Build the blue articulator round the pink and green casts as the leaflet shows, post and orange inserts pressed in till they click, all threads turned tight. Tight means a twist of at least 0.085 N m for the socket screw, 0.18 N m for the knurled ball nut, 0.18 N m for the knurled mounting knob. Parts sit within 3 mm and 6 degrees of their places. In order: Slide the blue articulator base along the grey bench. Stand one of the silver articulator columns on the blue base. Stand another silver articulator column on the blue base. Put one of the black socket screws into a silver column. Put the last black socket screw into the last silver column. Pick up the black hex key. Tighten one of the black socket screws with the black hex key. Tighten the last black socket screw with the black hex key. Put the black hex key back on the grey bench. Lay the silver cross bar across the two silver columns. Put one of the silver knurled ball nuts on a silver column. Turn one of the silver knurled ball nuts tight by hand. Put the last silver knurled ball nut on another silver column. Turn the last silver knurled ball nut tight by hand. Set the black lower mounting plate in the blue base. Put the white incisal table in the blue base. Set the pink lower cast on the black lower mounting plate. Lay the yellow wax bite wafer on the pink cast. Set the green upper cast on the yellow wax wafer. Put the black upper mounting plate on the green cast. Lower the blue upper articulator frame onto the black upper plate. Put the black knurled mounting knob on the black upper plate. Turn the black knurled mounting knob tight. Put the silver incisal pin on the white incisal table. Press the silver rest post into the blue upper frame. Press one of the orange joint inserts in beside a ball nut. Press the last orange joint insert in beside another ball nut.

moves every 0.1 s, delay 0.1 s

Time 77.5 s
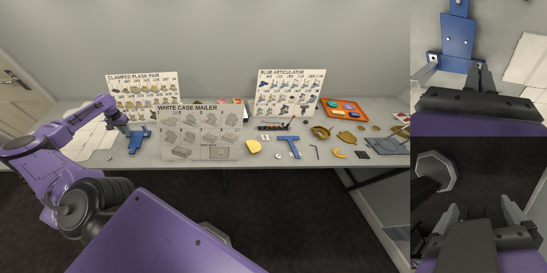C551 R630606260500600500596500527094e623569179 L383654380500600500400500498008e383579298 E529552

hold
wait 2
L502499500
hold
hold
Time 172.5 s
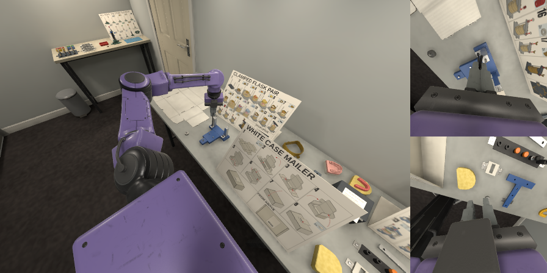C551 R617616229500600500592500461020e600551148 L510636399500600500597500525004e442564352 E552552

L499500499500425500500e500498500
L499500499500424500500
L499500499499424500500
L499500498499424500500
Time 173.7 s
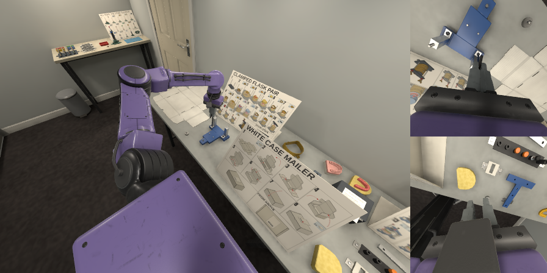C551 R617617229500600500592500461020e600551148 L510636398500600500403500525004e444558352 E552552

L501500500500425500500e505490499
L501499500500425499500
L501500500500427500500e506490499
L501500500500437500500
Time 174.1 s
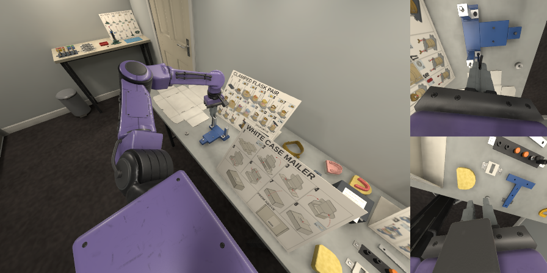C551 R617616229500600500592500461020e600551148 L510636398500600500413500451004e445555351 E552552

L501500501500452500500
L501500501500471500500
hold
L500499500
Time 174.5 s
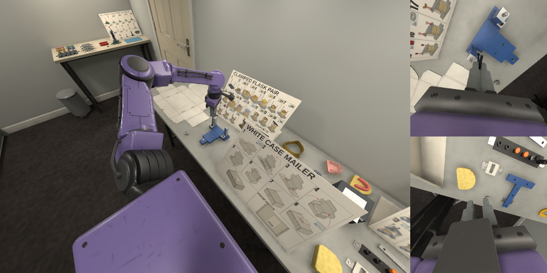C551 R617616229500600500592500461020e599551148 L511636398500600500458500409004e448552351 E552552

hold
hold
L499502499
L499505499
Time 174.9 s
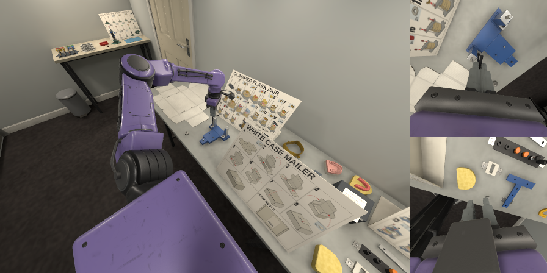C551 R617616229500600500592500461020e600551148 L511636398500600500462500408004e448551351 E552552

L499506500
L499505500500502500500
L499503500500511500500e497506501
L499503500501524500500
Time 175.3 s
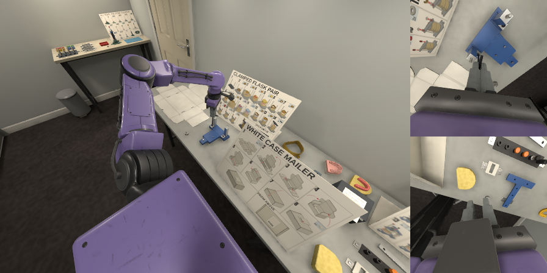C551 R617616229500600500592500461020e600551148 L511637398500600500459500409004e448552352 E552552

L499503500500544500500
L498503500500561500500e492512501
L498503500500572500500
L498503500500575500500e492514501
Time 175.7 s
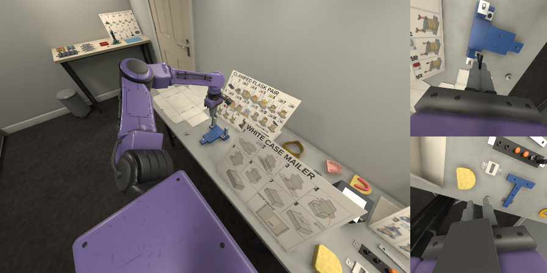C551 R617616229500600500592500461020e600551148 L510637398500600500414500448004e445555352 E552552

L498503500500576500500
L498504501500576501500
L498503501500577501500e496511501
L498503501499577501500
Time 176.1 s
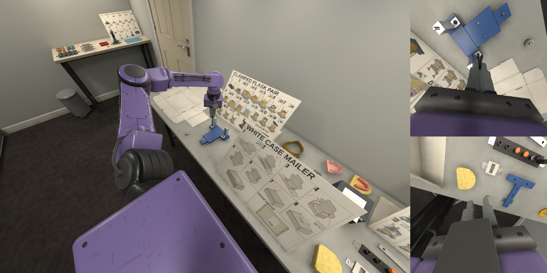C551 R617616229500600500592500461020e600551148 L510637398500600501406500533004e444559352 E552552

L498503501499577500500
L498503501499577500500
L499503501500576500500
L499503501500576501500e500507501
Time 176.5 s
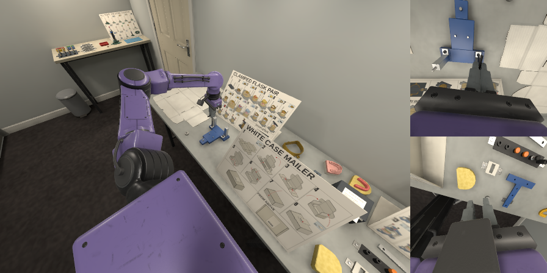C551 R617617229500600500592500461020e600551148 L510637398501600500466500594004e442561352 E552552

L500503502500576501500
L500503502500577501500
L500503502500577500500
L500503501500577500500
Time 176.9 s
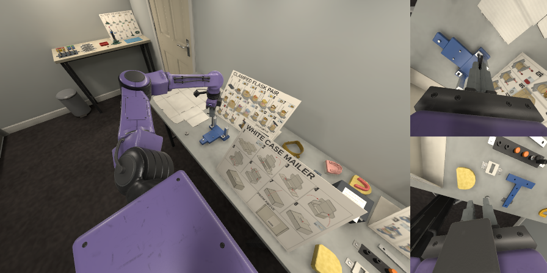C551 R617616229500600500592500461020e600551148 L510637399500600500551500586004e442563352 E552552

L501503501500576500500
L501503501500576501500e501505501
L501503500500577501500
L501503500500577500500
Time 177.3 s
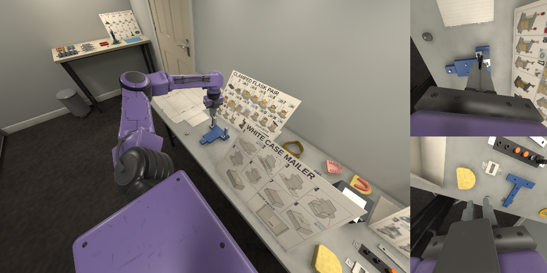C551 R617616229500600500592500461020e600551148 L510637399500600500599500515004e443564352 E552552

L501503499500577500500
L501503499499574500500
L500503499499564501500
L500503499499549501500
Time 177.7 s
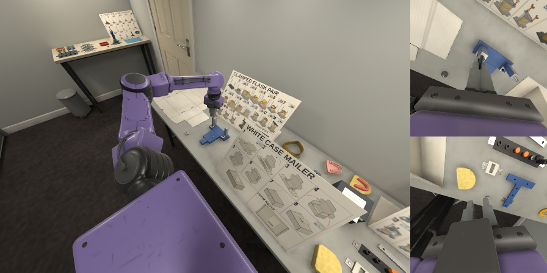C551 R617617229500600500592500461020e600551148 L511637399500600500576500435004e443565352 E552552

L500503499500530500500
hold
hold
hold
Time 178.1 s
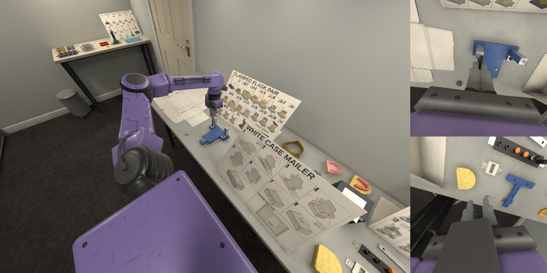C551 R617617229500600500592500461020e600551148 L511638399500600501557501418004e442565352 E552552

hold
L500498500499498500500
L499494500499495500500
L499494501499486500500
L499495501500474500500e499502500
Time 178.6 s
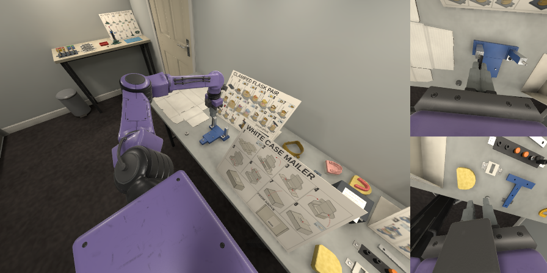C551 R617617229500600500592500461020e600551147 L510636398500600500561500421004e442565352 E552552

L500498501500455500500
L499499500500440500500
L499500500500430501500
L499500500500426501500
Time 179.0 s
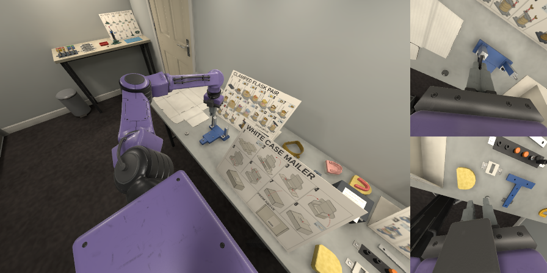C551 R617616229500600500592500461020e600551148 L510636399500600500596500470004e442565352 E552552

L499500500500425501500
L498500500500424500500
L498500499500425500500e498498499
L499500499500425500500
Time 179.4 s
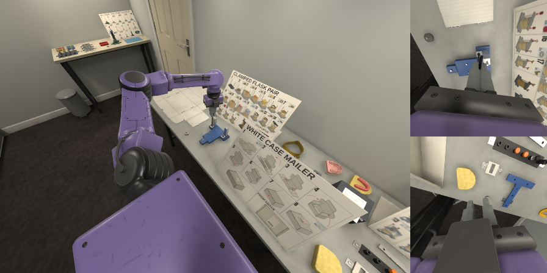C551 R617616229500600500592500461020e600551148 L509636399500600500584500555004e442563352 E552552

L499500499500425500500
L500500499500424500500
L500500498500424500500e499497499
L500500498500425500500
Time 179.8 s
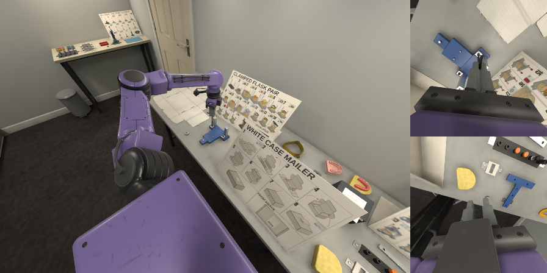C551 R617616229500600500592500461020e600551148 L509636398500600500511500599004e442562352 E552552

L500500498500425500500
L500500499500425500500
L501500499500425500500e502495500
L501500499500425500500
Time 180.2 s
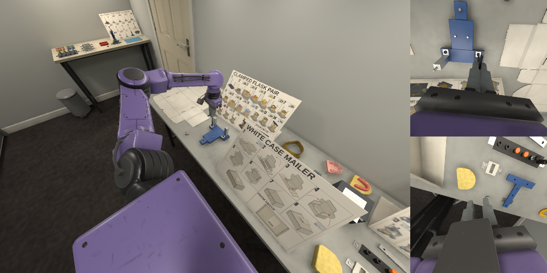C551 R617616229500600500592500461020e600551148 L510636398500600500431500572004e443560352 E552552

L501500499500424500500
L501500499500424500500
L501500499500424500500e505492500
L501500500500425500500
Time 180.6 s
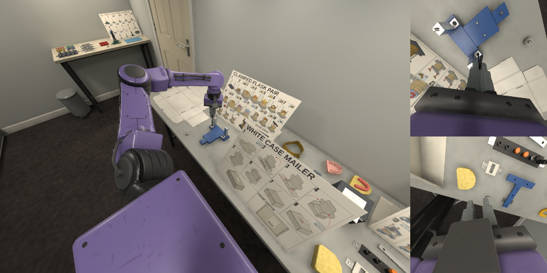C551 R617617229500600500592500461020e600551148 L510636398500600500400500492004e444557352 E552552

L502500500500425499500
L502500501500427499500e506489499
L501500501500437500500
L500500501500452500500
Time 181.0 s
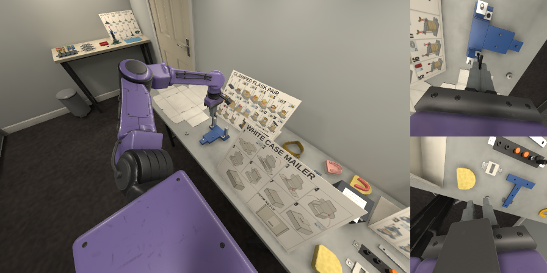C551 R617616229500600500592500461020e600551148 L510636398500600500440500420004e446554351 E552552

L500499501500471500500
hold
hold
hold
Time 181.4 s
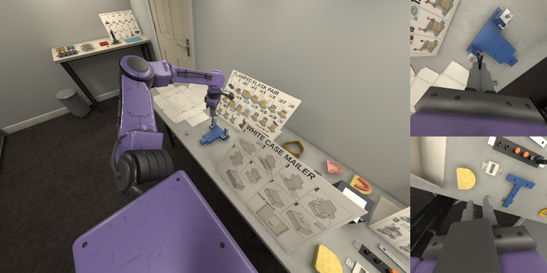C551 R617616229500600500592500461020e600551148 L510636398500600500462500408004e447552351 E552552

hold
L500502500
L500504499
L500505499
L500505500500502500500
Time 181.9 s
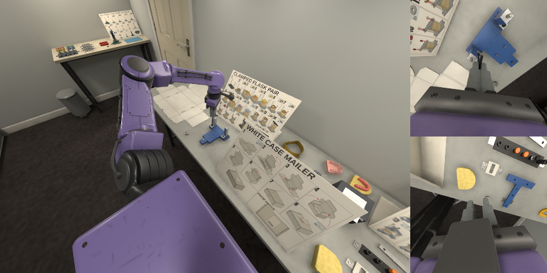C551 R617616229500600500592500461020e600551148 L510637398500600500461500408004e447552351 E552552

L500503500500511500500e498505501
L500502499500524500500
L499503499500544500500
L499503499500561500500e492513501
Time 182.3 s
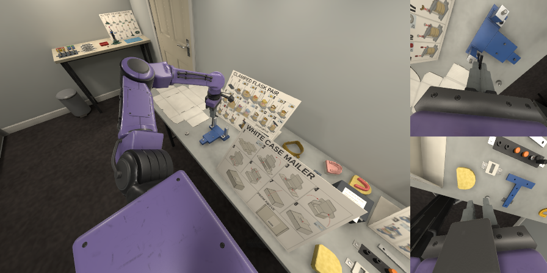C551 R617616229500600500592500461020e600551148 L511637398500600501447500415004e447553352 E552552

L499502499499571500500
L498501499500575500500
L498500499500576500500e495511501
L498500499500576500500
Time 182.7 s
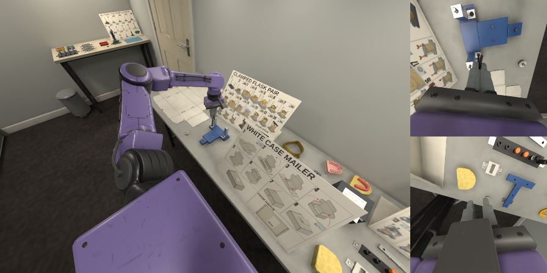C551 R617617229500600500592500461020e600551148 L510638398501600500400501490004e444558352 E552552

L498500500500576501500
L498500500500576501500e498508501
L499500501500576501500
L499500501500576501500
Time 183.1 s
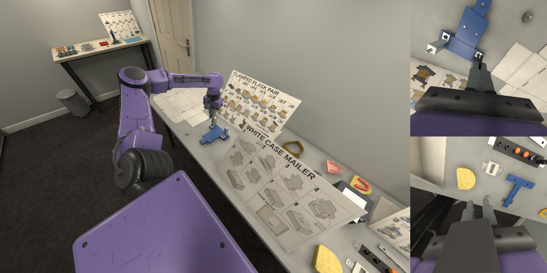C551 R617616229500600500592500461020e599551147 L510638398500600500430500571004e442561352 E552552

L499500501500576501500
L499500501500576500500e499507501
L499500501500576500500
L499500501500575500500
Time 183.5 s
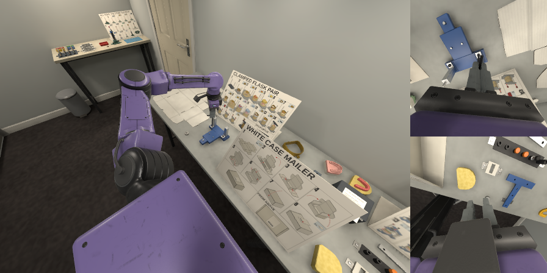C551 R617616229500600500592500461020e599551148 L509638398500600500510500599004e442563352 E552552

L500500501500576501500
L500500501500576501500
L501500501501576501500
L501500501501576500500e500506501
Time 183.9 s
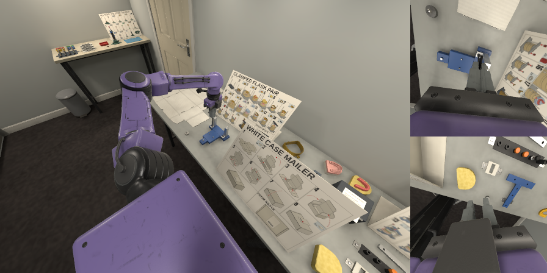C551 R617617229500600500592500461020e599551148 L510638399500600500584500555004e443564352 E552552

L501500500501576500500
L501500500500576500500
L501500500500576500500
L501500500500573500500
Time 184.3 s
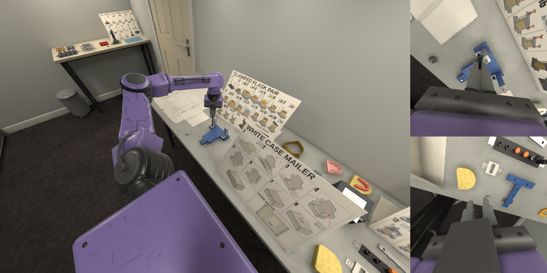C551 R617616229500600500592500461020e600551148 L510638399500600500595500470004e443565352 E552552

L501500499500563500500
L501500499500548500500
L500500499500529500500
hold
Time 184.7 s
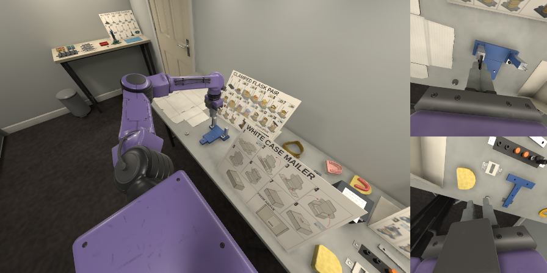C551 R617616229500600500592500461020e600551148 L511638399500600500560500420004e443566352 E552552

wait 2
L500500500
L500499500
L500496500499498500500
L500492500500495500500
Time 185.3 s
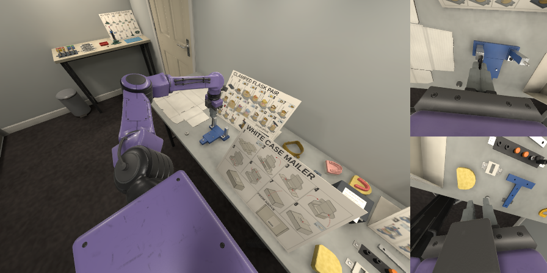C551 R617617229500600500592500461020e600551147 L510638398500600500557500418004e442566352 E552552

L500491500500486500500
L499494500500474500500e499501500
L499499500500455500500e500500500
L498501501500440500500
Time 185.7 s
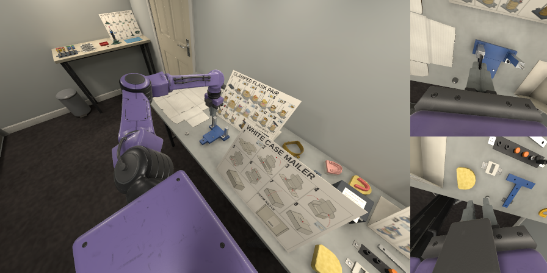C551 R617617229500600500592500461020e600551148 L510636399500600500577500436004e442565352 E552552

L498501501500430500500
L498500500500426500500
L499499499500425500500e500499500
L499499499500425501500
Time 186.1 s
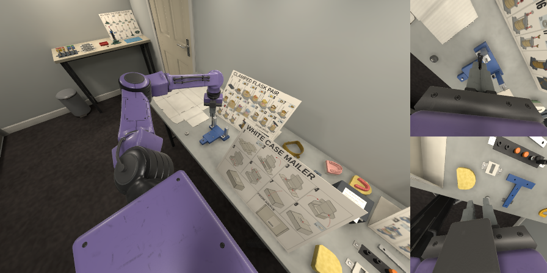C551 R617616229500600500592500461020e600551148 L510636399500600500599500514004e442564352 E552552

L499500499500425500500
L499500499500425500500
L499500498500425500500
L499500498499424500500
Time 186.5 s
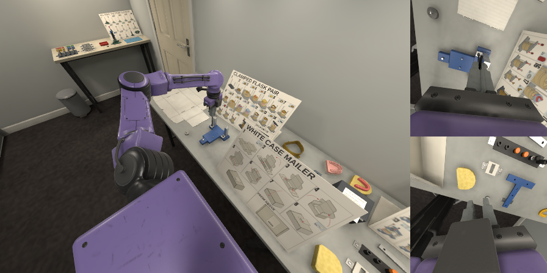C551 R617616229500600500592500461020e599551147 L509636398500600500562500579004e442563352 E552552

L499500498499424500500e500498500
L500500498500424500500
L501500499500425500500
L501500499500425500500
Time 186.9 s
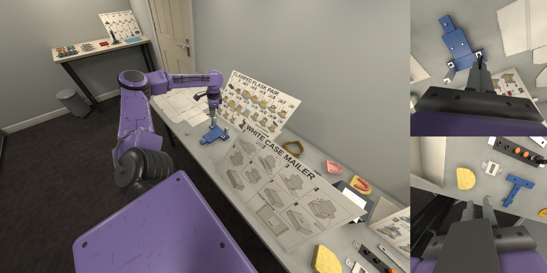C551 R617617229500600500592500461020e600551148 L509636398500600500478500598004e442563352 E552552

L501500499500425500500
L501500499500425500500e503494500
L502500499500425500500
L502500499500424500500
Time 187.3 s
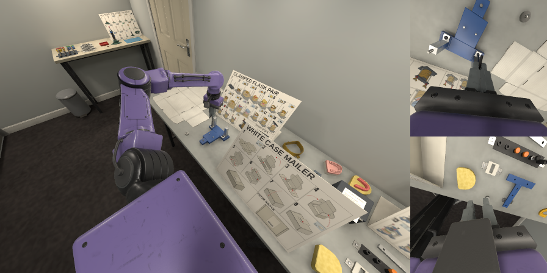C551 R617617229500600500592500461020e600551148 L510637398500600500407500536004e443560352 E552552

L502500500500424500500e503492499
L501500501500424500500
L501500501500425500500
L501499501500427500500e506489499
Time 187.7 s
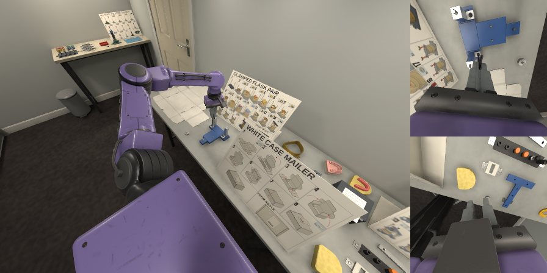C551 R617616229500600500592500461020e600551148 L510637398500600500408500460004e444557352 E552552

L501500501500438500500
L501500501500452500500
L500500501500471500500
hold
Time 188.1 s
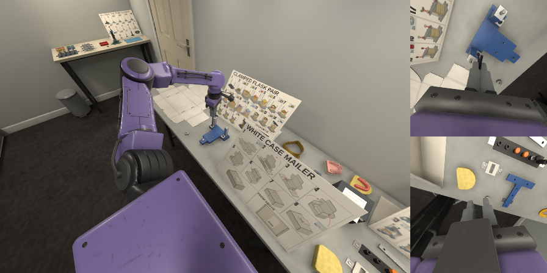C551 R617616229500600500592500461020e600551148 L511636398500600500458500409004e447553351 E552552

hold
L500500499
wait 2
L500502500
L500504500
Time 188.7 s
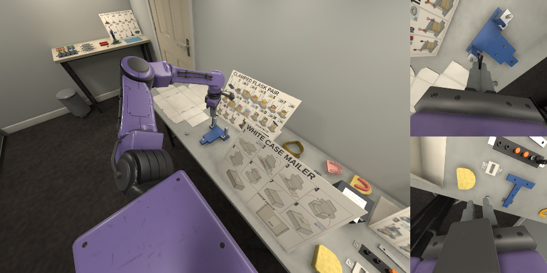C551 R617616229500600500592500461020e600551148 L511636398500600500461500408004e447553351 E552552

L500505500
L500504500501501500500
L500503499500511500500
L500501499500525500500e495508501
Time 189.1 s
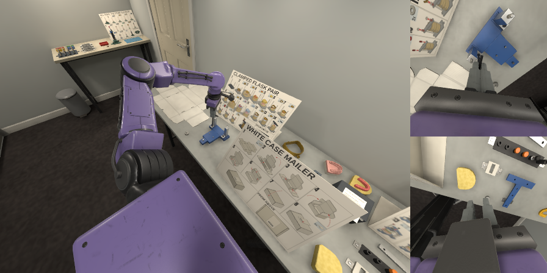C551 R617616229500600500592500461020e600551148 L511638398500600500461500408004e448553351 E552552

L499500499500545500500
L499500498500560500500
L498500499499570500500
L498500499499574500500e493512500
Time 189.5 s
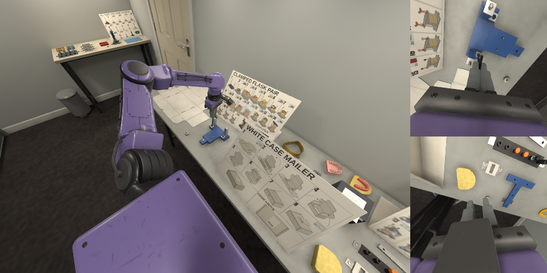C551 R617617229500600500592500461020e600551148 L511638398500600501420500440004e445557352 E552552

L498500499499575500500
L498500499500576500500
L498500499500576500500
L499500500500576500500e496509500
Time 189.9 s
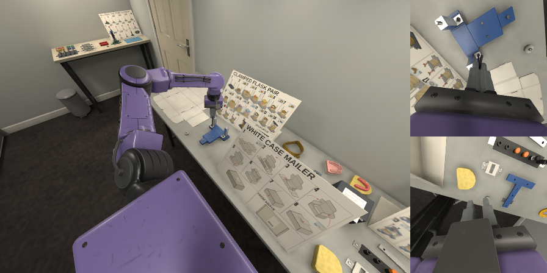C551 R617616229500600500592500461020e600551147 L510638398500600500403500523004e443560352 E552552

L499500500499576501500
L499500500499576501500
L499500500500576500500
L499500501500576500500
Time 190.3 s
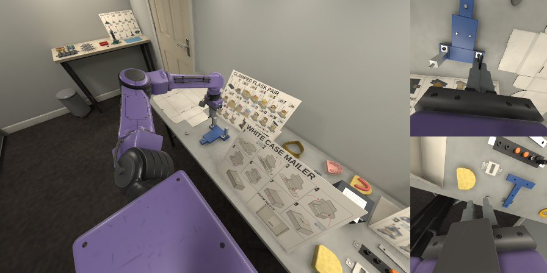C551 R617616229500600500592500461020e599551147 L510638398500600500456500590004e442562352 E552552

L499500501500576500500
L500500501500576501500
L500500501500576500500e498506500
L500500501500576500500
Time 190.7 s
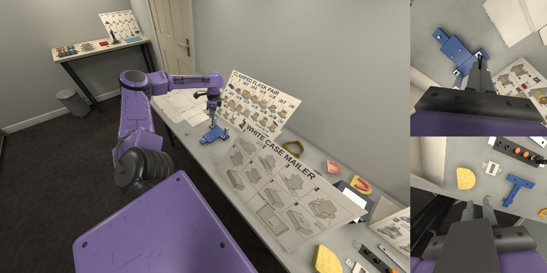C551 R617616229500600500592500461020e600551148 L510638398500600500542500591004e442563352 E552552

L500500501500575500500
L501500501500575500500
L501500500500576500500
L502500500500576500500
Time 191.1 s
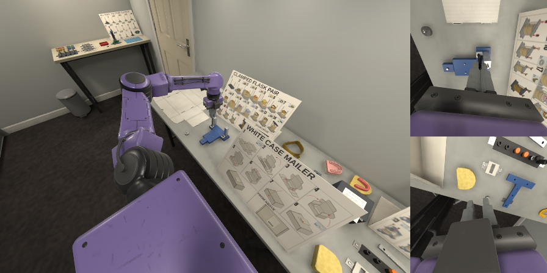C551 R617616229500600500592500461020e600551148 L510638399500600500597500525004e443565352 E552552

L502500500500576500500
L501500499500574500500e500506501
L501500499500563500500
L501500499500548500500
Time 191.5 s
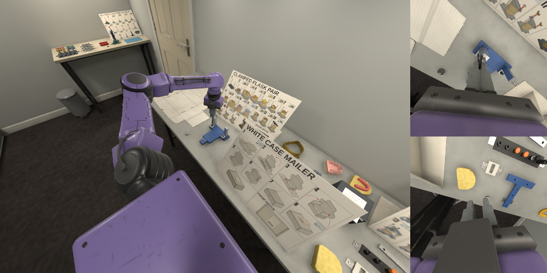C551 R617616229500600500592500461020e600551148 L510638399500600500581500442004e443566352 E552552

L500500499499529500500
hold
hold
hold
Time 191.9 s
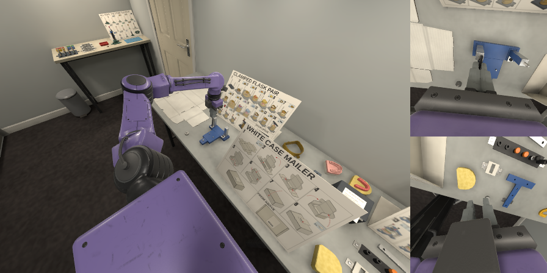C551 R617617229500600500592500461020e600551148 L511638399500600500557500418004e443566352 E552552

hold
L500496500500498500500
L500492500500495500500
L500491500500486500500
L499494500500474500500
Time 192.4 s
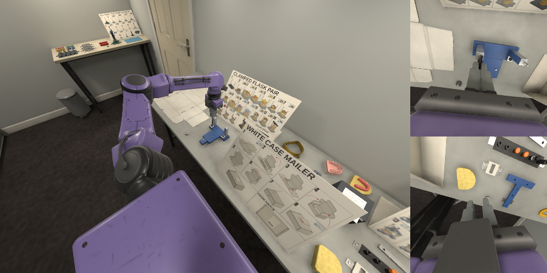C551 R617616229500600500592500461020e600551147 L510637399500600500559500420004e442566352 E552552

L499498500500455500500
L499500501500440500500
L499500501500430500500
L498500500500426500500
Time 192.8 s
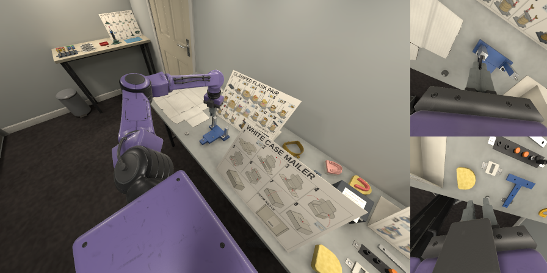C551 R617616229500600500592500461020e600551148 L510636399500600500595500470004e442565352 E552552

L498500499500425501500e500499500
L498500499500425501500
L498501499500425501500
L499500499500425500500
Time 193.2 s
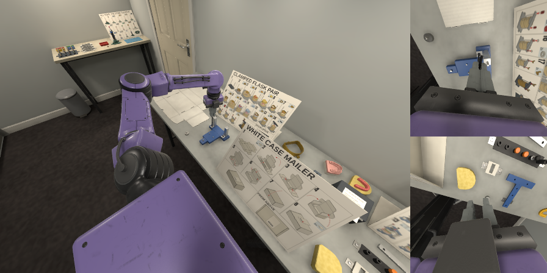C551 R617617229500600500592500461020e600551148 L510636399500600500584500554004e442564352 E552552

L499500498500425500500
L500499498500424500500
L500500498500424500500e500499500
L500500498500424500500
